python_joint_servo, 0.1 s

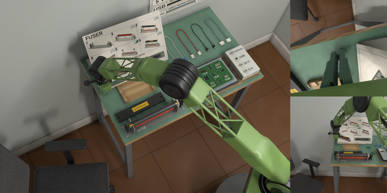R joints 6 53 75 0 52 -59, 1027 -100 5, 0 0 -100, 79 -61 0, 6. Torso joints 591. Camera 499 623 1680, 17 -42 -89, -91 -41 2
arm.servo_j([0.104, 0.931, 1.307, 0.003, 0.900, -1.023])
arm.gripper.move(0.006)
torso.move(0.591)

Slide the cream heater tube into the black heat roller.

arm.servo_j([0.101, 0.916, 1.298, 0.001, 0.925, -1.019])
arm.gripper.move(0.000)
